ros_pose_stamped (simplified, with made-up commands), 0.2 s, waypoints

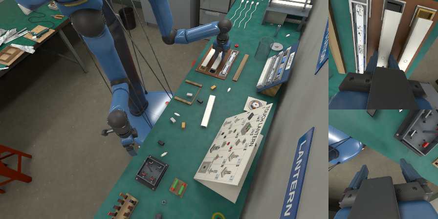R 268 -424 68, 3 -4 -100, 67 -74 5, 94. L 420 331 35, 0 0 -100, -100 0 0, 32. Base. Camera 670 -611 908, -36 42 -83, 86 49 -12
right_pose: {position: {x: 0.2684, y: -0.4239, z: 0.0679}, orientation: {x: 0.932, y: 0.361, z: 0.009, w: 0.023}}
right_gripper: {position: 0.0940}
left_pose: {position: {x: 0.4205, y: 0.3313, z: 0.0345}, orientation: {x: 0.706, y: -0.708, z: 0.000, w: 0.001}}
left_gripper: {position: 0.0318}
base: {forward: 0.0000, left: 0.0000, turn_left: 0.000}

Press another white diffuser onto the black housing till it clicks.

right_pose: {position: {x: 0.2682, y: -0.4238, z: 0.0677}, orientation: {x: 0.932, y: 0.361, z: 0.009, w: 0.023}}
left_pose: {position: {x: 0.4204, y: 0.3312, z: 0.0333}, orientation: {x: 0.706, y: -0.708, z: 0.000, w: 0.001}}
left_gripper: {position: 0.0478}
base: {forward: 0.0000, left: 0.0001, turn_left: 0.000}
